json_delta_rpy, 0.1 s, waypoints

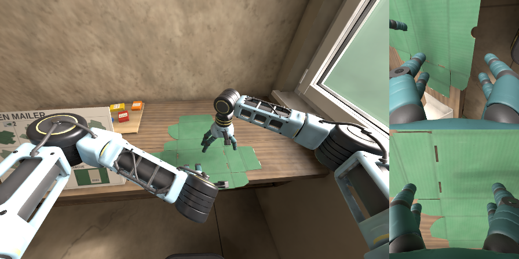R 519 -113 69, 0 0 -100, -7 100 0, 112, tips 19 -66 131, 19 66 131, -19 66 131, -19 -66 131. L 356 -1 75, 53 3 -85, -85 -6 -53, 91, tips 19 55 133, 19 -52 134, -19 -52 134, -19 52 134. Base. Head -1 45. Camera 136 -2 550, 71 -1 -71, -2 -100 0

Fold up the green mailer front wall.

{"right": {"position": {"x": 1.1, "y": 1.6, "z": -9.7}, "rotation": {"roll": 0.4, "pitch": -0.3, "yaw": -0.2}, "grip": 0.96, "thumb": {"thumb_x": 0.0, "thumb_y": 5.0, "thumb_z": 1.0}, "index": {"index_x": 0.0, "index_y": -7.0, "index_z": 2.0}, "middle": {"middle_x": 0.0, "middle_y": -7.0, "middle_z": 2.0}, "ring": {"ring_x": 0.0, "ring_y": 7.0, "ring_z": 2.0}}, "left": {"position": {"x": 0.9, "y": -1.4, "z": -9.4}, "rotation": {"roll": 0.3, "pitch": -0.2, "yaw": -0.1}, "grip": 0.87, "thumb": {"thumb_x": 0.0, "thumb_y": 2.0, "thumb_z": -2.0}, "index": {"index_x": 0.0, "index_y": -4.0, "index_z": -3.0}, "middle": {"middle_x": 0.0, "middle_y": -5.0, "middle_z": -3.0}, "ring": {"ring_x": 0.0, "ring_y": 5.0, "ring_z": -3.0}}, "base": {"forward": 0.3, "left": -0.4, "turn_left": 0.0}}
